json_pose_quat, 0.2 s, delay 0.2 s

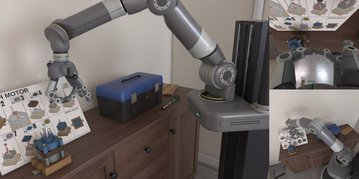R 701 -3 219, 5 -1 -100, -74 -68 -3, 3, tips 0 -15 158, 30 103 173, 0 11 160, -30 98 175. Base. Camera 473 915 555, -7 -95 -31, -100 8 -3
{"arm": {"position": [0.701, -0.003, 0.219], "rotation": [0.007, -0.915, 0.403, -0.023], "gripper": 0.003, "thumb": [0.000, -0.015, 0.158], "index": [0.030, 0.103, 0.173], "middle": [0.000, 0.011, 0.160], "ring": [-0.030, 0.098, 0.175]}, "base": [0.000, 0.000, 0.000]}

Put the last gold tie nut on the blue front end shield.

{"arm": {"position": [0.750, 0.055, 0.169], "rotation": [-0.001, -0.926, 0.376, 0.001], "gripper": 0.000, "thumb": [0.000, -0.010, 0.155], "index": [0.030, 0.108, 0.170], "middle": [0.000, 0.003, 0.156]}}
